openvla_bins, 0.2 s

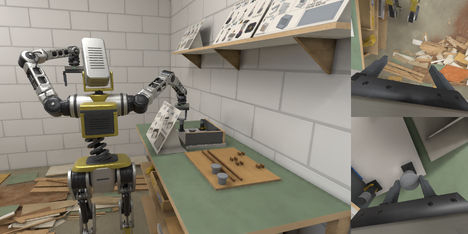R 49 13 1801, -2 97 23, -100 -2 2, 49. L -653 -216 1494, -1 98 22, -96 5 -28, 110. Base. Camera 1371, 1 -98 -22

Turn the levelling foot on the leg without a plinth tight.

128 128 128 126 169 138 104 128 128 128 128 128 128 255 128 128 128
